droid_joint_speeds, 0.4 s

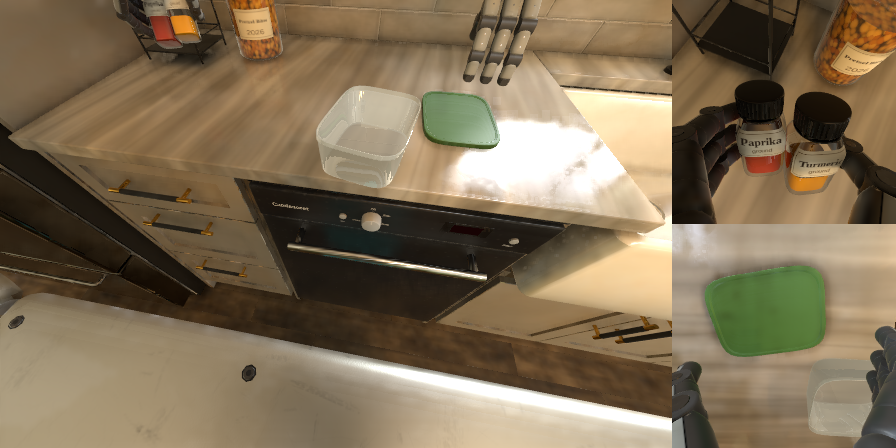R joints 123 21 -104 61 -62 104 44, 594 -139 123, 0 0 -100, -100 7 0, 126, tips 0 -89 136, 23 88 138, 0 88 138, -23 88 138. L joints 141 57 -121 86 -90 74 -47, 649 436 136, 63 16 -76, 30 -95 5, 83, tips 0 52 145, 23 -47 147, 0 -49 147, -23 -48 147. Torso joints 467. Base. Camera 121 13 271, 56 10 -82, 17 -98 0

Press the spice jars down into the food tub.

[-0.06, -0.03, 0.06, -0.12, -0.07, 0.05, -0.70, 0.00, 0.000, 0.000, 0.000, 0.000, 0.000, 0.000, 0.000, 0.000, 0.000, 0.000, 0.000, 0.000, -0.03, -0.40, 0.04, -0.17, 0.41, 0.49, 0.41, 0.46, 0.000, 0.000, 0.000, 0.000, 0.000, 0.000, 0.000, 0.000, 0.000, 0.000, 0.000, 0.000, 0.001, 0.000, 0.000, 0.000]
